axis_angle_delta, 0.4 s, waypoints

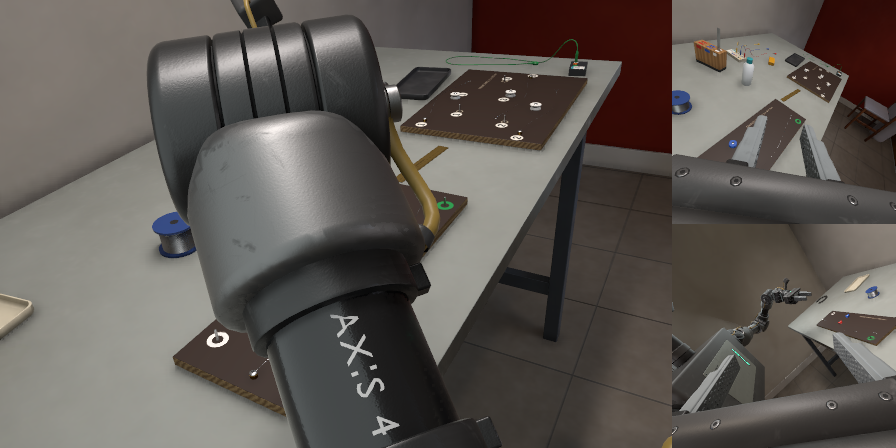R 345 -265 1177, 12 99 -7, 91 -14 -40, 110. L 514 322 1062, 54 -76 -36, -79 -61 11, 40. Base. Camera 164 664 1253, 62 -59 -51, -72 -69 -9

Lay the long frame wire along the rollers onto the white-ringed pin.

right position: 0.0 0.0 0.0
left position: 2.8 -10.5 -3.8; rotation: 1.00 0.03 -0.08 27.3; gripper: 1.5
base: 0.0 0.0 0.0
